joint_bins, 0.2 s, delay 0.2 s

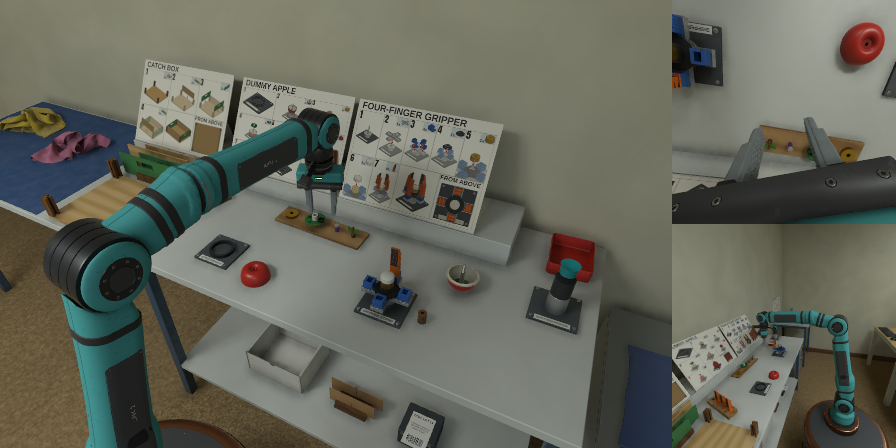R joints -63 7 88 0 85 -28, 366 596 195, 0 0 -100, -100 -2 0, 48. Base. Camera 563 -353 891, -13 78 -61, 99 15 -3

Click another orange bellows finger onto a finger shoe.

111 129 128 127 125 127 112 128 128 128
